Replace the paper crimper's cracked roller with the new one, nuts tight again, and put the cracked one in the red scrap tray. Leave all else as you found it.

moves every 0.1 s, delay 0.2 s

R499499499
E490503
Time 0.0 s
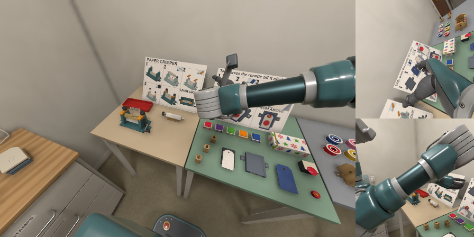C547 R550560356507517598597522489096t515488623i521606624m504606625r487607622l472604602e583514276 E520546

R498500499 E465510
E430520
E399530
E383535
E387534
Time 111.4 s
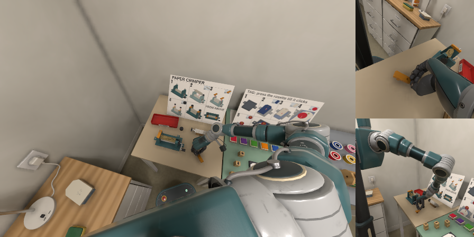C558 R532691306501597478401498484000t516542621i523553624m506553622r490543556l478541551e603591287 E483557

hold
hold
Rm500499499
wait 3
Rt501500500i500498499m500501500r500501499l500500499
Rt500493503i501502501m500504502
Rm500504502r500499501l501499501
Rt500494502i500502501r500499502
Rt500495501i500506501m500504501l501498502
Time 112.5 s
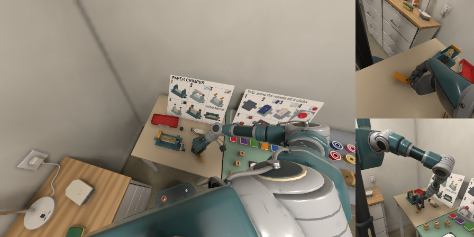C558 R532691306501597478401498484000t515540623i523553624m506554624r490544555l478542550e603591287 E483557

Rt500491501i501511501m500509501r500498505l500499504
Rt500490501i501514501m500511501r500498508l501498507
Rt500491500i501513501r500498507
Rt500496500r500499505
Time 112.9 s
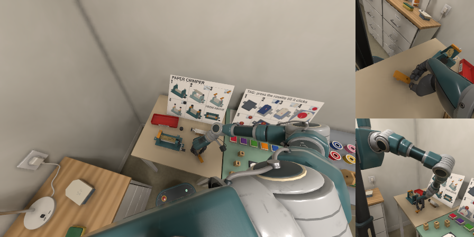C558 R532691306501597478401498484014t515532624i523559625m506562625r490541560l478540554e602591287 E483557

Ri500502500r500500502l500500502
hold
R499496499t500497500i500502500m500503500
R499486499t500495500i500505500m500506500
R498475500t500495500
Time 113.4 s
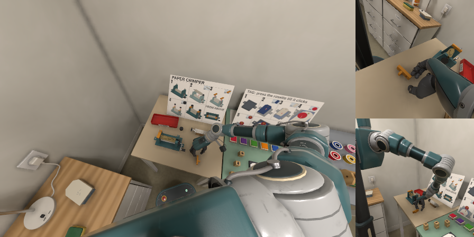C558 R532691306502597478401498484027t515526624i524568625m506568626r490540566l479539559e602591287 E483557

R493466502502501500500
R484462506503503499500
R469463512505506499500
R456467518508509499500
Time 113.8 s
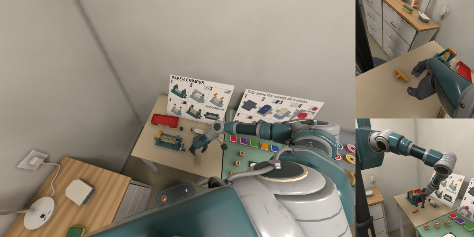C558 R531683306502598479401498484038t515521624i524573625m506573626r490540566l479539560e605586286 E483557

R447473520510510499500
R444478522510511498500e480509522
R442484523511511499500
R441487524511512500500
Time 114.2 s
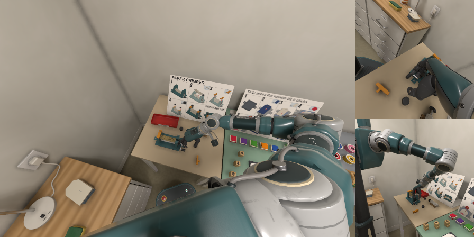C558 R519671312502599487400501493038t515520624i524573625m506574626r490540566l479539560e603584291 E483557

R441491523511512500500
R442494523511512501500
R446498522511511501500
R452500519510510501500
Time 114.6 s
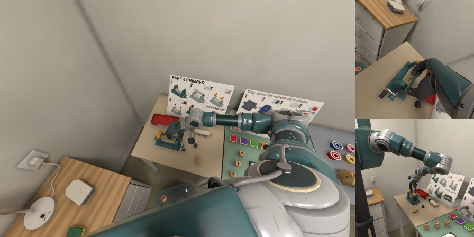C558 R493664324502600502401502511038t515520624i524573625m506574626r490540566l479539560e591593299 E483557

R464503514508508501500
R477505509506505500500
R490505504503503500500
hold
